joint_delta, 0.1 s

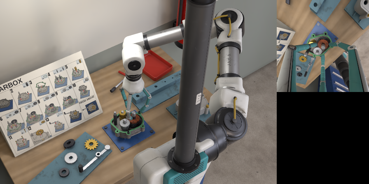R joints 116 44 -118 113 -78 74 53, 440 -128 131, 0 1 -100, -98 -17 0, 53, tips 0 -32 199, 28 16 200, -28 17 200. Torso joints 326. Base. Camera -408 406 1342, 56 -37 -74, -54 -84 1

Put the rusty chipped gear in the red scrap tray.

R471494482498466472510499t500501500i500500500m500500500 B500500500
